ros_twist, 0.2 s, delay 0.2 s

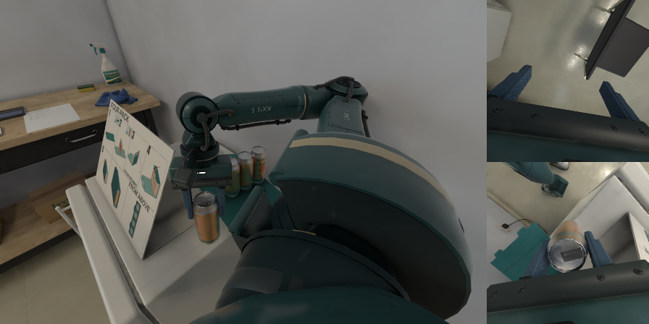R 263 -284 162, -8 18 -98, 82 57 4, 53. L 390 545 296, 0 0 -100, 0 100 0, 110. Base. Head -63 38. Camera 68 -77 505, 36 -70 -61, -89 -45 0

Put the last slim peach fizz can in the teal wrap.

right_twist: {linear: {x: -0.002, y: -0.092, z: -0.003}, angular: {x: -0.02, y: 0.06, z: -0.63}}
right_gripper: {position: 0.047}
left_twist: {linear: {x: 0.000, y: 0.000, z: 0.000}, angular: {x: 0.00, y: 0.00, z: 0.00}}
left_gripper: {position: 0.110}
cmd_vel: {linear: {x: 0.000, y: 0.000}, angular: {z: 0.00}}
head: {pan: 0.00, tilt: 0.00}
